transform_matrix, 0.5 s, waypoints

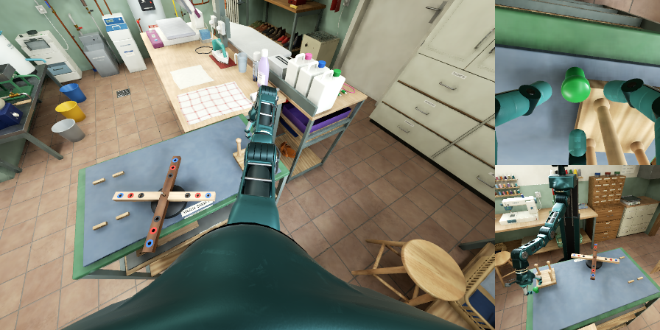R 694 -75 85, -11 8 -99, -99 -8 11, 57, tips 0 -36 153, 32 18 153, -32 18 153. Base. Camera 103 -4 670, 57 -3 -82, -5 -100 0
matrix: 0.067 -0.992 -0.112 0.694 -0.994 -0.076 0.083 -0.075 -0.091 0.105 -0.990 0.085; gripper: 0.057; thumb: 0.000 -0.036 0.153; index: 0.032 0.018 0.153; middle: -0.032 0.018 0.153
base: 0.000 0.000 0.000

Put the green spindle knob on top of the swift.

matrix: 0.070 -0.991 -0.113 0.693 -0.993 -0.080 0.081 -0.075 -0.090 0.107 -0.990 0.072; gripper: 0.053; thumb: 0.000 -0.033 0.152; index: 0.028 0.016 0.152; middle: -0.028 0.017 0.152
